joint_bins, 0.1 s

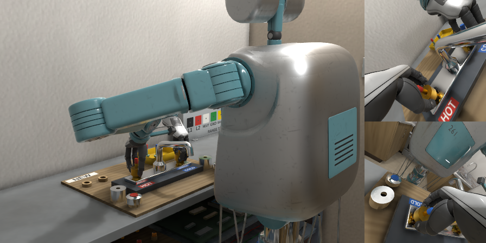R joints 82 13 -92 62 116 -90 -108, 440 -61 70, 0 -1 -100, -90 43 0, 31, tips 14 24 124, 24 70 125, 6 70 125. L joints 75 48 -94 123 34 -65 69, 445 143 70, 0 1 -100, -95 31 0, 31, tips 15 -24 124, 24 -70 125, 6 -69 125. Torso joints 355. Base. Camera -545 1053 546, 64 -73 -23, -75 -66 0

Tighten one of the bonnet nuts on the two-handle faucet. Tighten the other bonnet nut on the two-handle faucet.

126 140 129 144 125 149 157 43 128 128 128 128 128 128 128 128 128 141 130 113 120 152 153 89 42 128 128 128 128 128 128 128 128 128 129 128 128 128
